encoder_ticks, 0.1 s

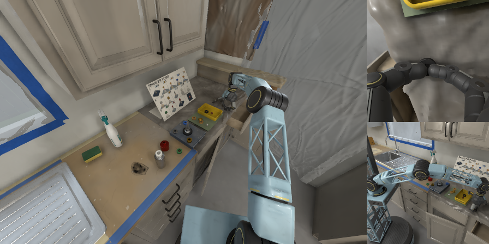R joints 7 63 19 47 -17 71 -40, 970 2 927, 0 1 -100, 67 74 1, 1, tips 0 -13 158, 30 125 157, 0 11 160, -30 125 157. Torso joints 485. Base. Head 10 44. Camera 21 217 1640, 71 12 -70, 17 -99 0
2133,2769,2267,2588,1850,2861,1588,1,0,-13,158,30,125,157,0,11,160,-30,125,157,485,0,0,2048,2157,2550

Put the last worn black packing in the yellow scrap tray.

2133,2768,2268,2587,1851,2863,1587,22,0,-25,158,30,125,157,0,23,160,-30,125,156,485,0,0,2048,2157,2550
